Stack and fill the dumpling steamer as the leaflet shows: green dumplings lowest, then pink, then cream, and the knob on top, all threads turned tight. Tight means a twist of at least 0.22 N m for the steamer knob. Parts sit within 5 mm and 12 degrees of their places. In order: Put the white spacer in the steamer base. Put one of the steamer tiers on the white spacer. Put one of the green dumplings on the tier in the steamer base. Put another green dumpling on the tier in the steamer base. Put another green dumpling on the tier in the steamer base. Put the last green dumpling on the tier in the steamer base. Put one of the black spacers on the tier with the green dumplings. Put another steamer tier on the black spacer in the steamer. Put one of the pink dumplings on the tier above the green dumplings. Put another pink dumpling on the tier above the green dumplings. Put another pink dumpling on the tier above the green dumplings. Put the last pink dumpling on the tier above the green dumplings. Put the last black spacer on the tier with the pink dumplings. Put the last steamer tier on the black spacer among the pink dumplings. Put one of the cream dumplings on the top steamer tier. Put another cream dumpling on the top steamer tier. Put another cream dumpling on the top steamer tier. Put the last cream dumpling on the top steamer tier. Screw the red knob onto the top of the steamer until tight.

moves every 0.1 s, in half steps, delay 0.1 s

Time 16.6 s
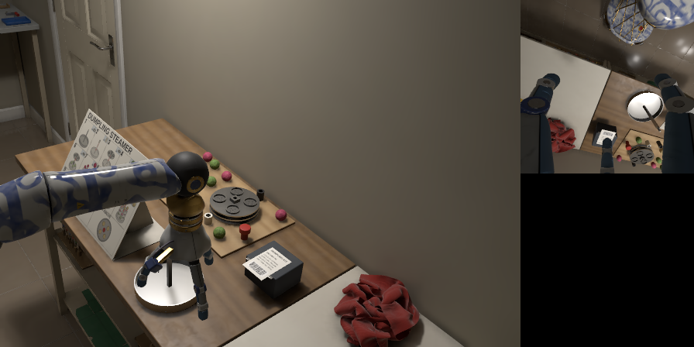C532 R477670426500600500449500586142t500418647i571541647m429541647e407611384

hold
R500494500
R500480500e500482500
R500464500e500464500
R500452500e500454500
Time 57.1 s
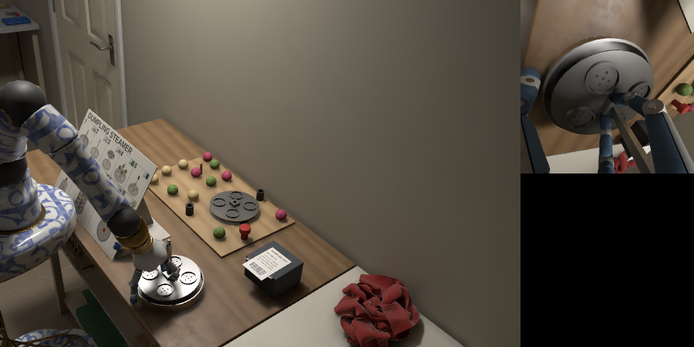C532 R457731493532590528569457558077t500400635i518508645m482507646e386611484

R500498500t500492495
hold
Rt500493495
Rt500493495
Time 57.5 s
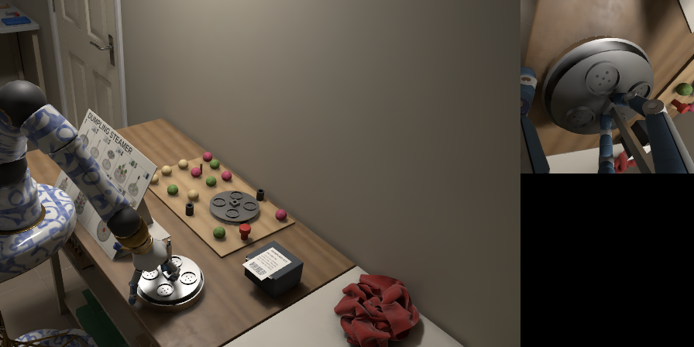C532 R457731493532590528569457558082t500393631i518508646m482507646e386611484

Rt500494495
Rt500494495
Rt500495495i508505500m491505500
Rt500496496i507504498m493504498
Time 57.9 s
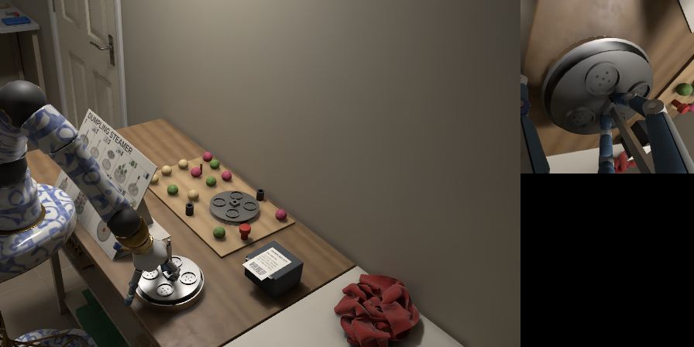C532 R457731493532590528569457558087t500385625i518508646m482508646e386611484

Ri507504498m493504498
Ri505503500m495504500
Rt500501500i501502502m499502502
Ri498501502m502501502
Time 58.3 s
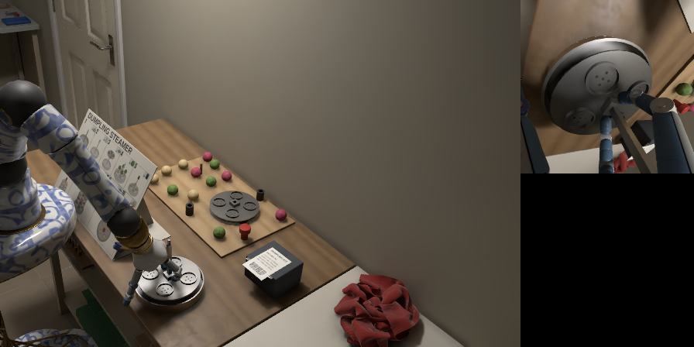C532 R457731493532590528569457558099t500383622i525512644m475512644e386611484

Rt500500499i497500502
Rt500496496
Rt500495496
Ri499500500
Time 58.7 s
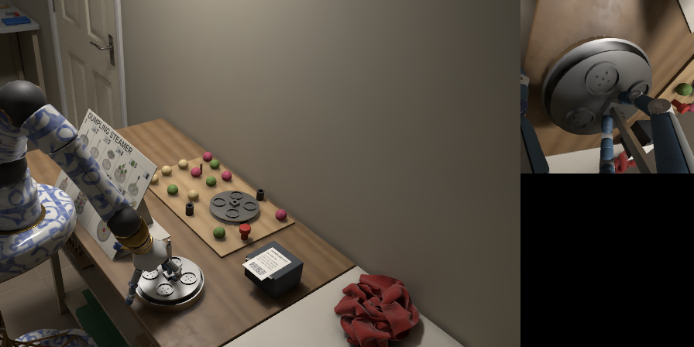C532 R457731493532590528569457558096t500386625i524513647m476513646e386611484

Rt500498498
Rt500500499
hold
R500494500t500499499
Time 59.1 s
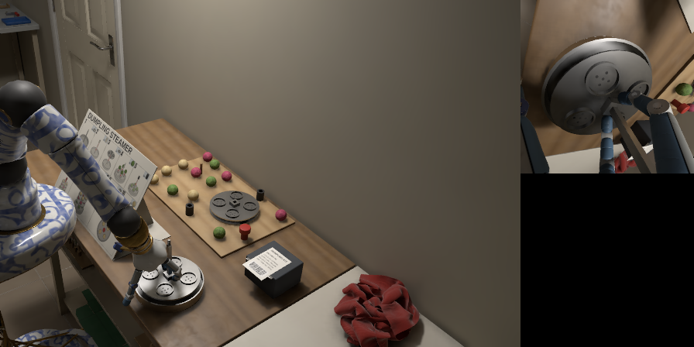C532 R457731493532590528569457558097t500384624i523513647m477513646e386611484

R500474500
R500452502
R500432502
R500432500t500501501
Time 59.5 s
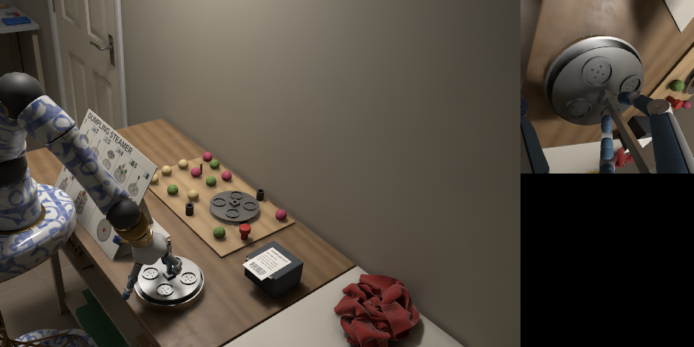C532 R456722493532590528569457558098t500382621i523513647m477513646e382606489

R500460500
R500488500
Rt500499500
Rt500499499
